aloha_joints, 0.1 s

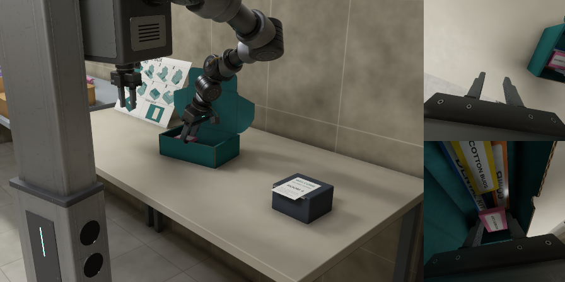R joints 66 8 -109 78 -40 -9 64, 468 37 844, 0 42 -91, -100 1 1, 48. L joints 79 39 -108 118 -71 -19 -13, 404 258 944, 0 0 -100, 0 -100 0, 40. Torso joints 889. Base. Camera -715 -850 1353, 79 52 -34, 55 -83 0
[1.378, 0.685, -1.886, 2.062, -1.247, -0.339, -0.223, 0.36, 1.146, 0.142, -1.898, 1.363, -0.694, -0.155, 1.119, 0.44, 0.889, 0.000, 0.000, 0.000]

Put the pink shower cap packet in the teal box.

[1.377, 0.685, -1.886, 2.062, -1.246, -0.340, -0.224, 0.36, 1.098, 0.121, -1.917, 1.280, -0.649, -0.142, 1.064, 0.38, 0.890, 0.000, 0.000, -0.001]
